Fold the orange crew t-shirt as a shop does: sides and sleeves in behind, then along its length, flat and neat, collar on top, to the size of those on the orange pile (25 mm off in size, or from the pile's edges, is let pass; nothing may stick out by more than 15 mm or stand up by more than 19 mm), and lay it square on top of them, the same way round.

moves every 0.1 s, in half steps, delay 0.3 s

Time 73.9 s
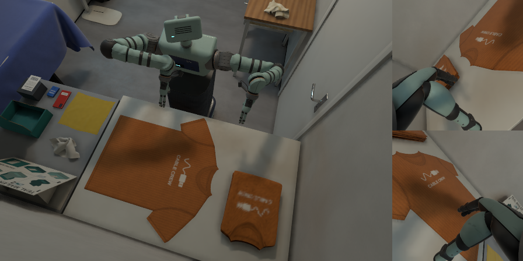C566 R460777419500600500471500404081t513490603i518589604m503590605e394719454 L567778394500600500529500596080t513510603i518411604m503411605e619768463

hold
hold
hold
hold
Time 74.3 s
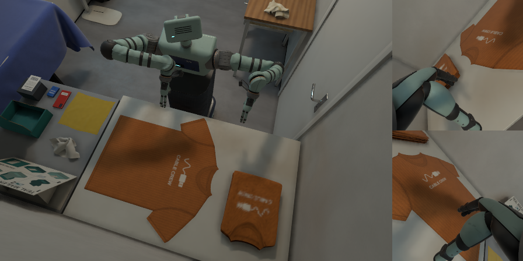C566 R461777418500600500472500404081t513490603i518589604m503590605e395719453 L568777395500600500528500596080t513510603i518411604m503411605e620768465

hold
hold
R501500505502502497500
R508506509509504489500e496510495
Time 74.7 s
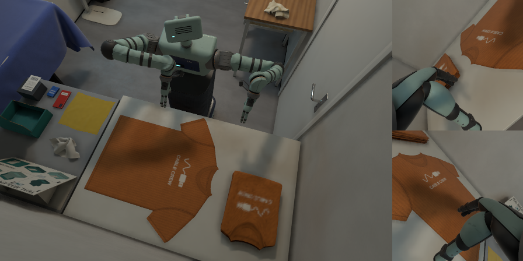C566 R461777418500600500472500404081t513490603i518589604m503590605e395718453 L569777395500600500528500596080t513510603i518411604m503411605e620768465

R514512512514506480500e491516495
R521516516519508472500e485522494
R528516523526514462500e482530492
R536514530534520453500e477538492
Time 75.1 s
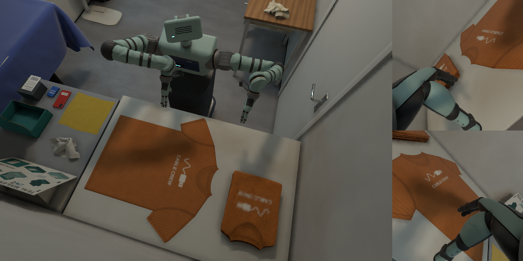C566 R463778419506600505470506405081t513490603i518589604m503590605e394719453 L569777395500600500528500596080t513510603i518411604m503411605e620768465

R546508533542524443500e472544493
R553496533551532435500e468548495
R556480530560540428500e469552498
R554462522567550423500e465558501
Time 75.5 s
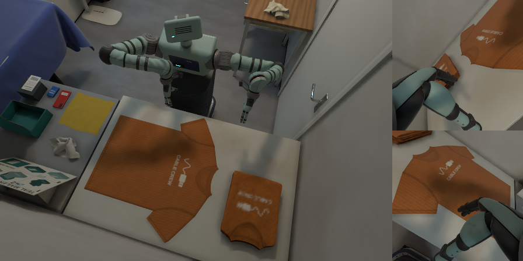C566 R471782425538590523466537414081t513490603i518589604m503590605e391725451 L568777395500600500528500596080t513510603i518411604m503411605e620768465

R550440506577558418500e458566506
R538420482587564414500e458572508
R515406453597570411500e460574514
R488404424607574409500e459574520
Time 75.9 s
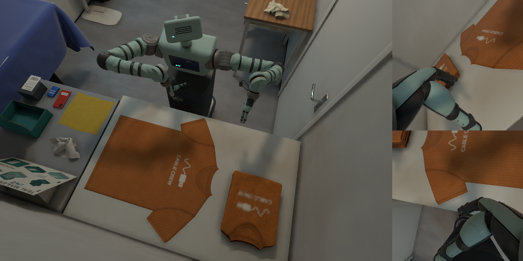C566 R485775430585540533477586454081t513490603i518589604m503590605e384736451 L569777395500600500528500596080t513510603i518411604m503411605e620768465

R454412395617578408500e460576525
R416434373623578407500e460578533
R378464359624578405500e465574537
R349502361625576403500
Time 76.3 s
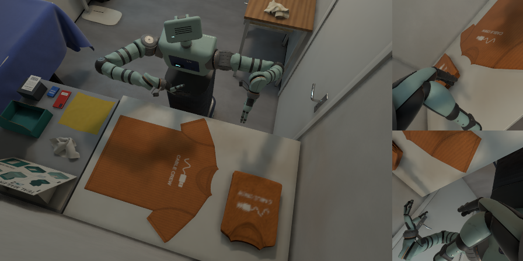C566 R487753415593468480536590525081t513490603i518589604m503590605e376750454 L568777395500600500528500596080t513510603i518411604m503411605e620769465

R330538375622576404500
R320564399615576409500
R322580432605576413500e473526547
R330586467595574419500e476516546
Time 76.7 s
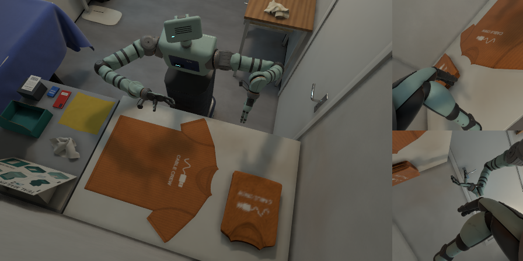C566 R462747386541472413591516538081t513490603i518589604m503590605e367764462 L568777395500600500528500596080t513510603i518411604m503411605e620768465

R342586497586572427500e479498545
R362578524578572436500e482486543
R380568544570568446500e484480539
R400558558562562452500e486476536
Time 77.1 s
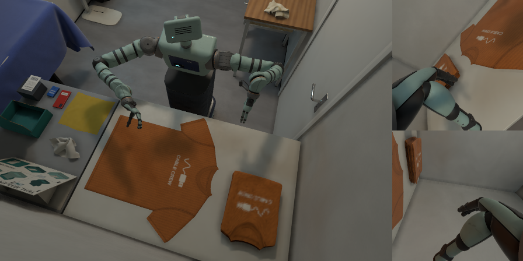C566 R422766370490541409579448468081t513490603i518589604m503590605e361768473 L568777395500600500528500596080t513510603i518411604m503411605e620769465

R417548565555558460500e489478531
R433538568549552466500e491482527
R448530567544544472500e495484520
R460520562537538480500
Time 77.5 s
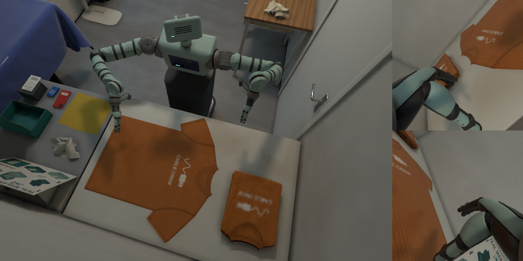C566 R393785381485589457519460410081t513490603i518589604m503590605e357764483 L568777396500600500528500596080t513510603i518411604m503411605e620768465

R469512554530532485500
R478508543523524488500
R485504530517516491500e500498504
R492502518509510496500
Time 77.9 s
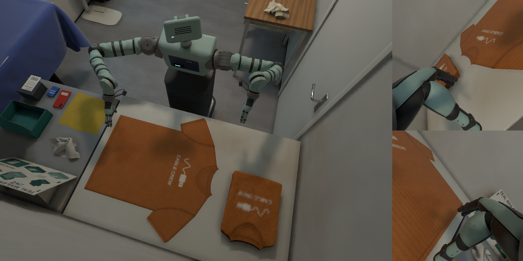C566 R383792396495599489483489402081t513490603i518589604m503590605e355760489 L568777395500600500528500596080t513510603i518411604m503411605e620769465

hold
R500498504
hold
hold
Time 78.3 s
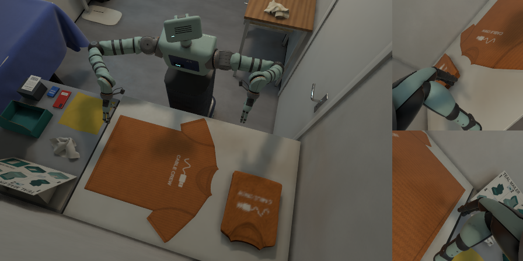C566 R380794402500600500472500404081t513490603i518589604m503590605e355758492 L568777395500600500528500596080t513510603i518411604m503411605e620768465

hold
hold
R501496503
R501494503
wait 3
R499506502t500505501i500495501m500495500 L480514482t500495501i500505501m500505500
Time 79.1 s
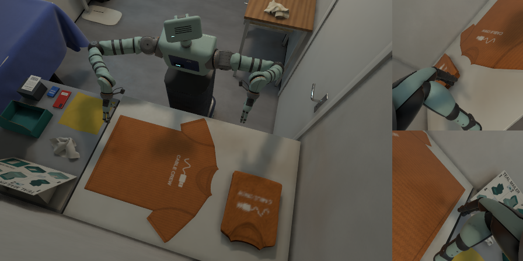C566 R380794402500600500472500404081t513490603i518589604m503590605e355758492 L568777395500600500528500596080t513510603i518411604m503411605e620768465

R498516499t500510501i500490501m500489500 L459532463t500490501i500510501m500511500
R499522495t500511501i500488501m500488500 L451538456t500489501i500512501m500512500
R497520494t500513500i500488500m500488500 L451538453t500487500i500512500m500512500
R498520496t500505500i500498500m500499500 L451536453t500495500i500502500m500501500
R499518497t501519500i500489500m500494500 L451536456t501481499i500511500m500506500
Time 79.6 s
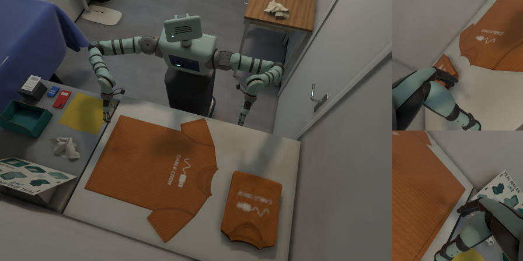C566 R380795402500600500472500404081t513492604i518586605m503587605e355759492 L565780392500600501528499596080t513508604i518414605m503413605e619766461

R499518497t500503500i500497500m500496500 L452536459t500497500i500503500m500504500
R497520498t500514499i500492500m500494500 L453536457t500486499i500509500m500506500
R497520498t499495500i500502500m500498500 L454536455t499505500i500498500m500502500
R498520496 L454536455e415394447
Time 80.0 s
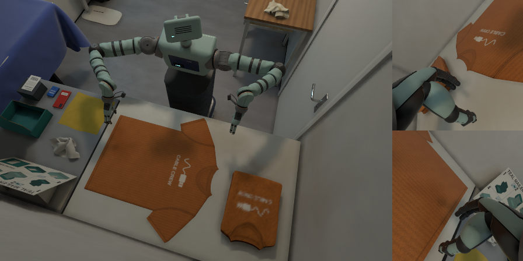C566 R380801400500600500472500404056t513506605i518574606m503576605e355761491 L553790381501600501528498596055t513493605i518426606m504424605e615754452

R499520495 L452536454t500508500e408422440
R499520497 L452538454
R499518497 L451536456
R500518496 L451536456e431506440
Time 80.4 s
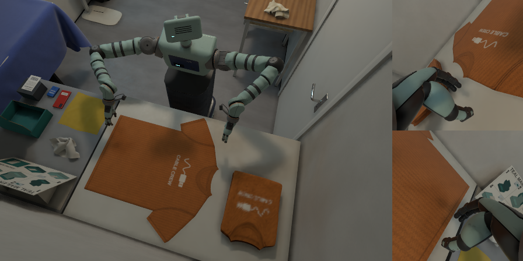C566 R379805399500600500472500404045t513513605i518569606m504571605e355764490 L544798372501600501528499596044t513487604i518431606m504429605e601731441

R500518496 L451538456e446528441
R499518497 L455536458e452536447
L471520474e470524469
R502500501
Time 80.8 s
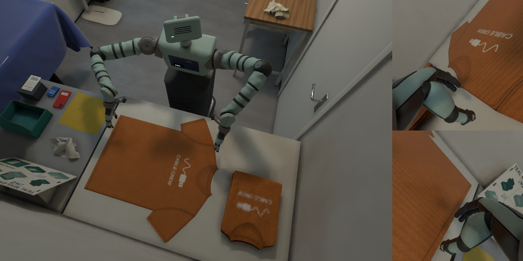C566 R379811397500600500472500404051t512508605i518571606m504571605e356767489 L532808360501600501528499596051t513493604i518429606m504429605e583725428

R501494503500500500500
hold
hold
R502498501
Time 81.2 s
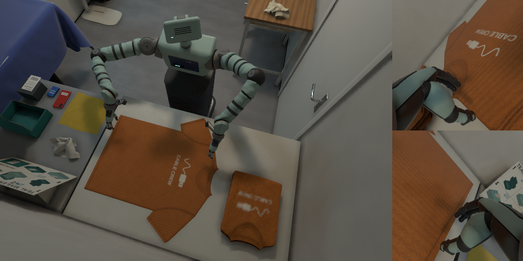C566 R378814397500600500472500404051t512508605i518571606m504571605e356769488 L526814354501600501528499596052t513493604i518429606m504429605e577730422

hold
L501496503
hold
hold
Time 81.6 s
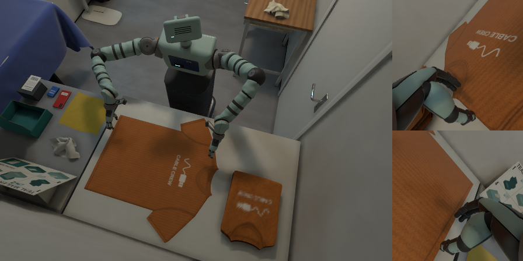C566 R378814397500600500472500404051t512508605i518571606m504571605e356769488 L526813354500600500528500596052t513493604i518429606m504429605e577730422

hold
R501514498 L502514501
R501530494 L501532498
R501536491 L500536496
R500536493 L502536497
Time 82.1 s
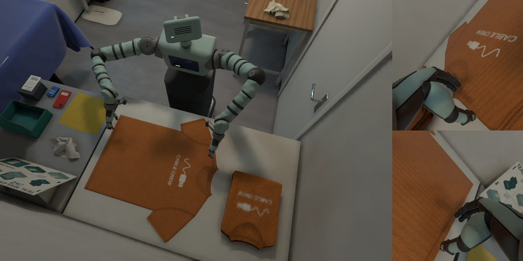C566 R378814397500600500472500404051t512508605i518571606m504571605e356769488 L526813354500600500528500596052t513493604i518429606m504429605e577730422

R500536496 L501536498497500501500
R500530496 L501532498e496532484
R502518497 L500518500e502526489
Le497512494
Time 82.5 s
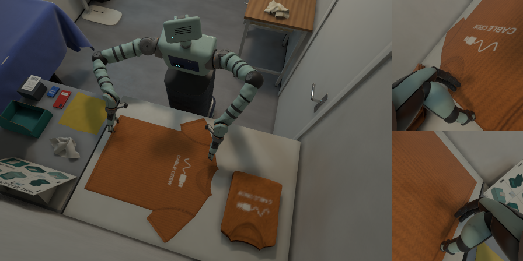C566 R378821395500600500472500404051t512507605i518571606m504571605e356773487 L526820353500600501528499596052t513493604i518429606m504429605e574733419

R501496503
hold
hold
hold
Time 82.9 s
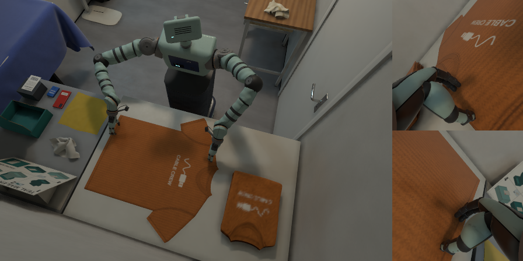C566 R378826394500600500472500404051t512507605i518571606m504571605e357776486 L526826352500600500528500596052t513493604i518429606m504429605e575737417

hold
R501500503 L501502503
L501504503
L501502503
R502498501 L501500503
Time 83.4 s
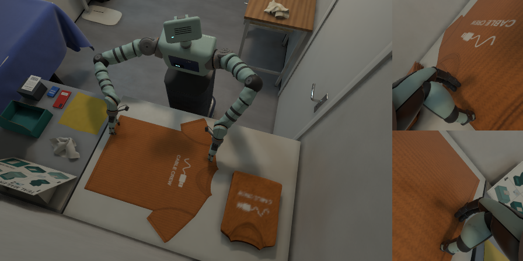C566 R378826394500600500472500404051t512507605i518571606m504571605e357776486 L526826352500600499528501596052t513493604i518429606m504429605e575737417

R502500501 L501502503
hold
R501500503 L502500501
R501500503 L501502503
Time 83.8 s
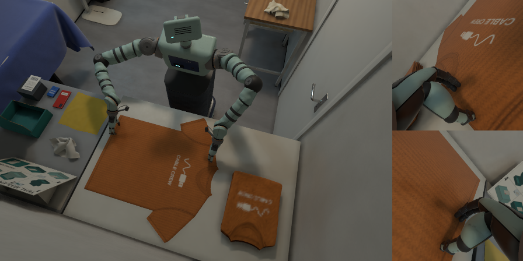C566 R378827394500600500472500404051t512507605i518571606m504571605e357776486 L526827352500600499528501596052t513493604i518429606m504429605e575738417

L501502503
R502498501 L501502503
Lm500499500
Li500500499
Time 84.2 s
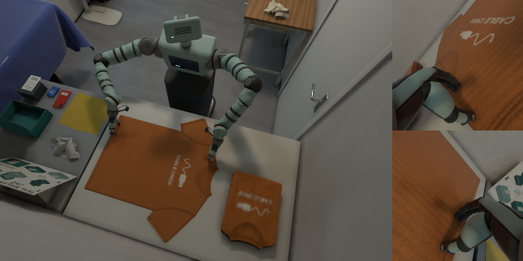C566 R378828394500600500472500404051t512507605i518571606m504571605e357777486 L526828352500600499528501596052t513493604i518429606m504429605e574738416

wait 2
R502498501
R502500501
hold
R501500503
Li500500501
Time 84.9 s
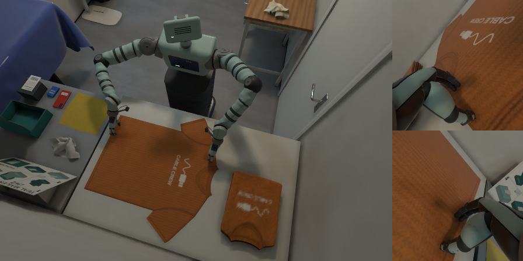C566 R378828394500600500472500404051t512507605i518571606m504571605e357777486 L526829352500600499528501596052t513493604i518428605m503428605e574739416

R502502501t501499499
Ri500500499 Lt500500501
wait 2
L502504501
Rm500501500 Lt500497500i500502500m500502500
R499502502 L502502501t501488499i500508500m500505500
Ri500500501 Lt501479497i500513499m500507499
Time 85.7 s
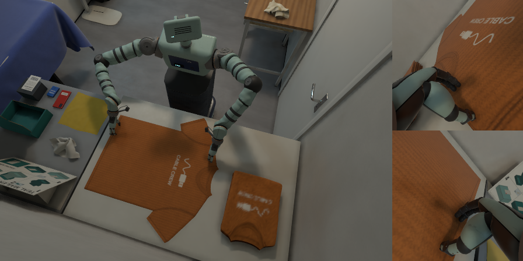C566 R378828394500600500472500404052t513507604i518572605m503571605e357777486 L526828352500600499528501596052t512493605i518428606m503428605e574738416

R502502501t501500501 Lt501479496i500514498m500508499
Rm500501501 Lt501487497i500511498m500509499
L501500503t500497499m500507500
Lt500502501i500503500m500505500
Lt499504502i500501501m500503501
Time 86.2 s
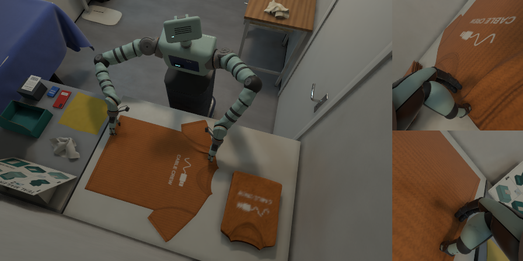C566 R378828394500600500472500404052t513507604i518572605m504572605e357777486 L526829352500600499528501596027t513476603i518438605m504435604e574739416

Lt499504502i500500501
Lm500502501e504508498
Lm500502500
Rt500503500i500497500m500496501 Lt500493498i500505499m500505499
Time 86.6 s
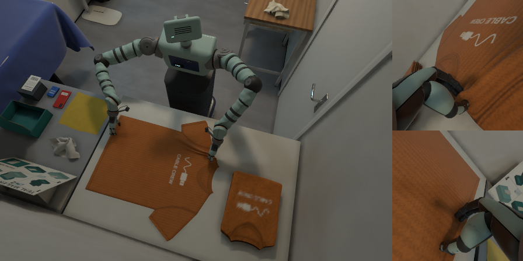C566 R378828394500600500472500404052t513507605i517571606m503572605e357777486 L526829352500600499528501596019t514474603i518444604m504442604e574739416

Rt500504500i500496500m500495500 L502502501t502479493i499514496m500509498
Rm500495500 Lt504467484i499523491m500513495
Rt500504500i500496500m500495500 L501502503t505468482i499523489m500513495
Rt500504500i500495500m500495500 Li500520490m501512495
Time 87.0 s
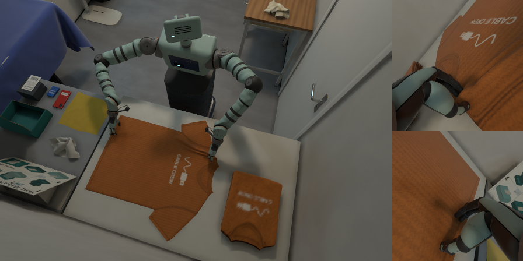C566 R378828394500600500472500404052t513507605i518571606m503572605e357777486 L526829352500600499528501596020t513476604i518444605m504443605e575739416

Rm500495500 Lt504472483i500521490
Rt500504500i500495500m500495500 L500502500t504471482i499522489m501511495
Rt500504500i500494500m500495500 Li500523488m500512495
Rt500504500i500494500m500495500 L502502501t504470481i499523488
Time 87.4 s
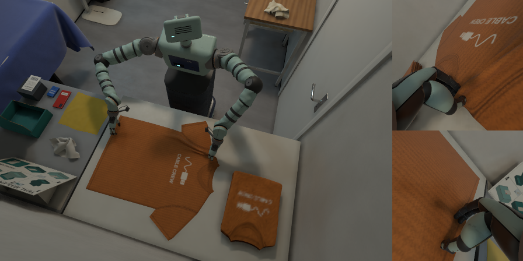C566 R379828394500600500472500404044t513510605i518567606m503566605e357777486 L526829353500600499528501596001t514465601i517452603m503451603e575740416

Rt500505500i500494500m500495500 Lm499512494
Rt500505500i500494500m500495500 Lt504469480i499524487m498512494
Rt500505500i500493500m500495500 Lm499513494
Rt500506500i500493500m500495500 L502500501t504468480
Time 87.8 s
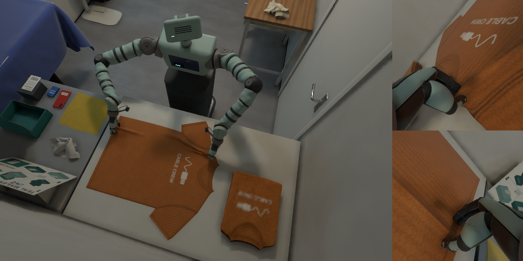C566 R379828394500600500472500404036t513513605i518561606m504561605e357777486 L526829353500600499528501596000t514465602i517452604m506452604e575740416

Rt500506500i500493500m500495500 L502502501i499525487
Rt500506500i500493500m500495500
Rt500507499i500492499m500495500 Lt504467479
R499502502t500507499i500492499m500495500 L501502503i498525486m497513494
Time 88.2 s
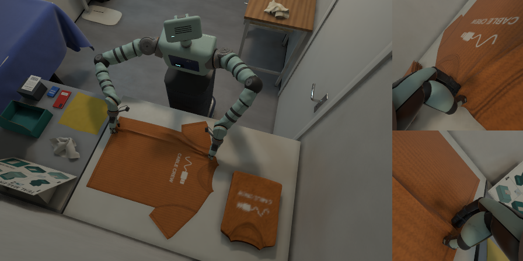C566 R379828394500600500472500404025t513517605i518555606m504555605e357777486 L526829353500600499528501596000t515465602i517452604m507453604e575740416

Rt500506500i500492499m500495500 Lt504466478
R499504502t500505500i500494499m500495500 Lm497513493
Rt500505500i500494499m500495500 L502500501
Rt500507499i500494498m500495500 Li498526485m498514492
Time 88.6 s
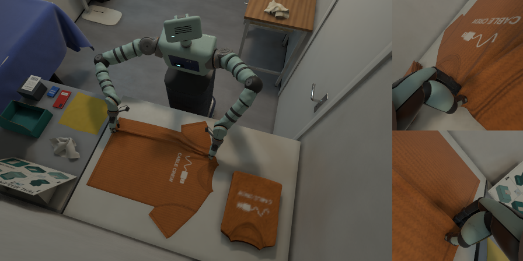C566 R379828394500600500472500404012t513523605i518547606m504549605e357777486 L526829353500600499528501596000t515466602i518453605m508454604e575739416

R499502502t500508499m500495500 L500502500t505465477
Rt500503499m500495500
Rt501515495i499492497m500497498
Rt503531486i497482491m501492494
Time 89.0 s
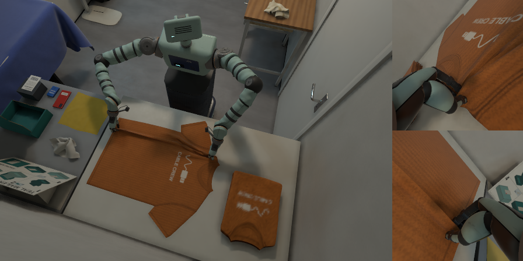C566 R379828394500600500472500404004t513526605i518542605m504543605e357777486 L526829352500600499528501596000t514466602i518453605m502454604e575739416

Rt506542474i496474483m501488491 Lm498513493
Rt506543474i495473483m501487492
Ri496473482
R501504503
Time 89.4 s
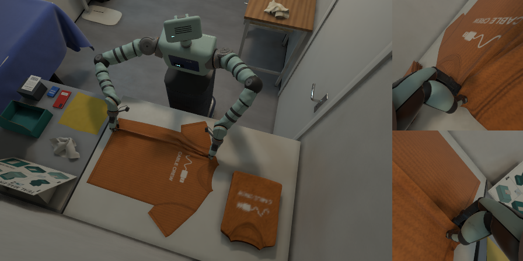C566 R378828394500600500472500404000t513528605i519540605m503540605e357777486 L526829352500600499528501596000t515466603i517453605m507455604e575739416

R501504503500498500500t507542473m501486491 Li499527485
Ri496472481 L502504501
R499502502500500500500
Lt505464477m504513493
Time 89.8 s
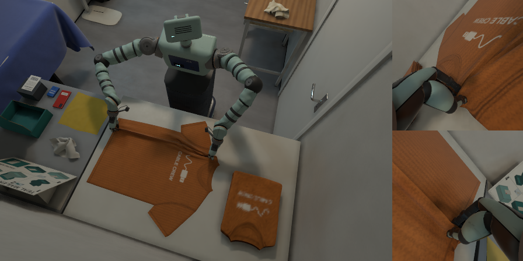C566 R378828394500600500472500404000t513529605i518541605m504540605e357777486 L526829352500600499528501596000t514466603i517453605m501455604e575739416

L502502501
hold
R499504502 Lt505464476i499528484
Lm504514493
Lt505463476
R499502502 Lm503514492
hold
Lm502515491
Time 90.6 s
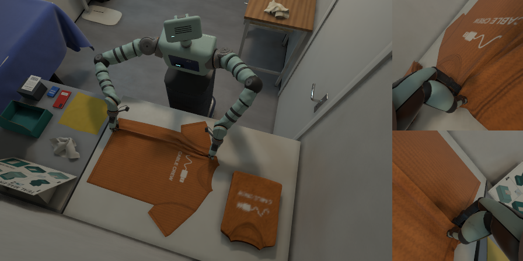C566 R378828394500600500472500404000t513529605i518541605m503540604e357777486 L526828352500600499528501596000t514466603i517453605m501455605e575739416

R501504503 Lt505463475
Li498529483
hold
hold
hold
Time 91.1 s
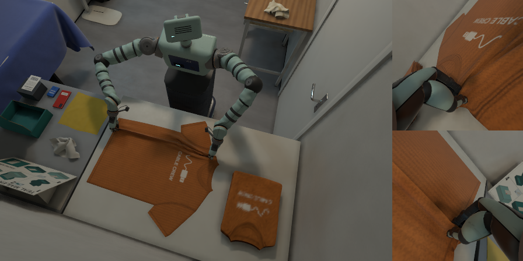C566 R378828394500600500472500404000t513529605i518541605m503540604e357777486 L526828352500600499528501596000t515466603i517453605m504455605e575739416

L501502503t504462475
hold
R499502502
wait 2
R497490501 L503488499
R496476500499500502500 L502474497
R496466500 L503466495
R496462500497500501500 L504464498497500501500
R497464498496500502500 L502464497
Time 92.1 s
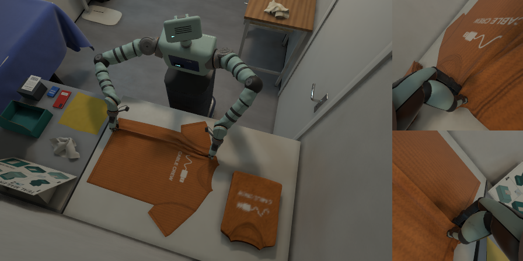C566 R378828394500600500472500404000t513529605i518541605m503540604e357777486 L526828352500600499528501596000t515466604i518453606m504455605e575739417

R499468495496500502500 L499466495497500501500
R498468492497500501500 L497468494497500501500
R497468494497500501500 L497468494497500501500
R499468495496500500500 L499468495496500500500
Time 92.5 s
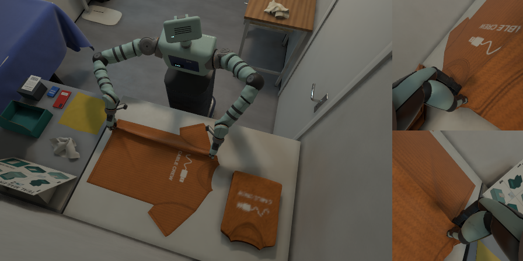C566 R377821393499600498472498404000t513529605i518541605m503540604e357774486 L526820351499600498528502596000t515466604i518453606m504455605e576735419

R499468495 L500470496495500501500
R498480499497500501500 L501482498
hold
hold
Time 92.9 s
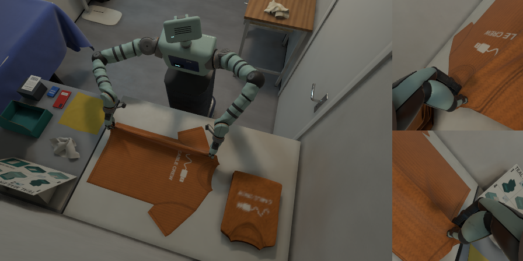C566 R377814391499600495472495404000t513529605i518541605m503540604e357771486 L525814349499600496528504596000t515466604i518453606m504455605e577732420

hold
hold
R501496503
L502496504
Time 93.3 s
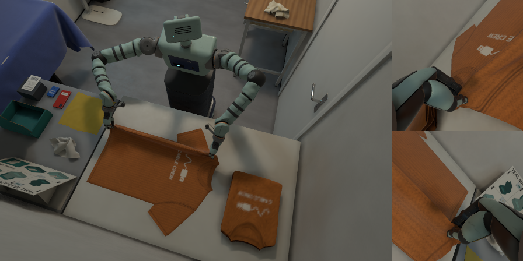C566 R376812390498600494472494404000t513529605i518541605m503540604e357770486 L525812348498600494528506596000t515466604i518453606m504455605e577732420

hold
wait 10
R500482496499500502500 L499482497
R499466490496500502500 L498466492497500501500
R497460489495500501500 L497462489495498501500e499496502
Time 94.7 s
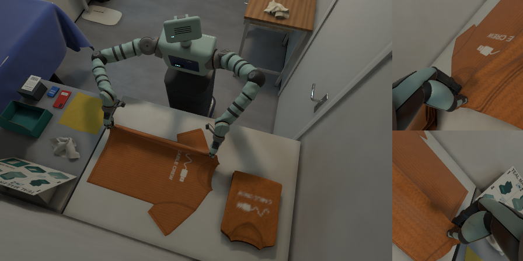C566 R376812391498600494472494404000t513529605i518541605m503540604e357770486 L526812348498600494528506596000t515466604i518453606m504455605e577732421

R496462491495500501500 L497462489495498501500e500500500
R497462489 L497462489495500501500
R497460489496500500500 L497462489495500501500
R497460489495500501500 L497462489495500501500
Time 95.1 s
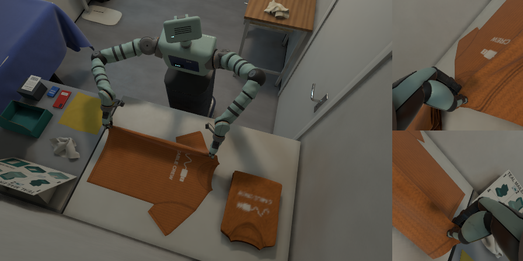C566 R376807388497600492472492404000t513529605i518541605m503540604e357769484 L525806346498600493528508596000t515466604i518453606m504455605e577731421

R497462489495500501500 L496462491495500501500
R496462486495500501500 L497464489495500501500
R496462486494500503500 L496464486495500501500
R497464485492500502500 L496462484493500500500
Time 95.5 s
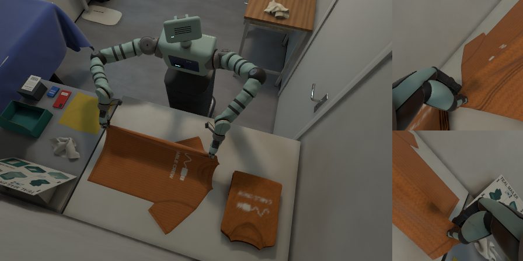C566 R375799385497599489472489405000t513529605i518541605m503540604e357767482 L524799343497599489528512595000t515466604i518453606m504455605e578729422

R496464484492500502500 L496464484492500502500
R496464484492500502500 L496464484492500502500
R497462485492500502500 L495462485492500502500
R495462485494500503500 L496462486492500502500
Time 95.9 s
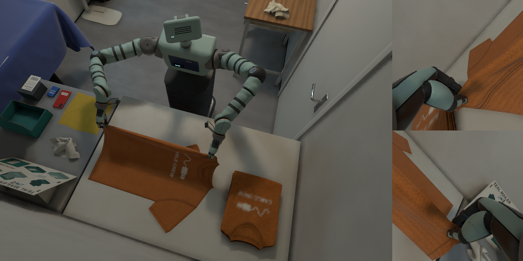C566 R374792382495599485472485405000t513529605i518541605m503540604e358765480 L523792340496599485527515595000t515466604i518453606m504455605e577728423

R495462485494500503500 L496464486492500502500
R496462484492500502500 L497462482492500502500
R495462481489500503500 L496460479492500502500
R494460478489500503500 L494460478489498503500
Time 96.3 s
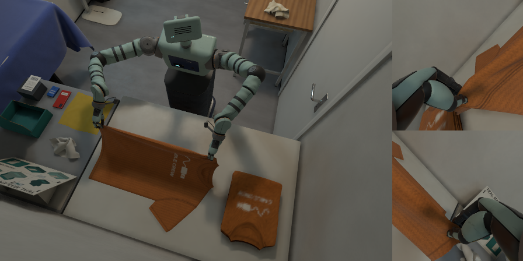C566 R373784377494598479473478406000t513529605i518541605m503540604e359764477 L522784335494598479527522594000t515466604i518453606m504455605e576726423

R494460478489500503500 L494460478489498503500
R494458478489500503500 L493460480489500503500
R495462481489500503500 L495462481489500503500e493510492
R499476490 L499476490e496512491
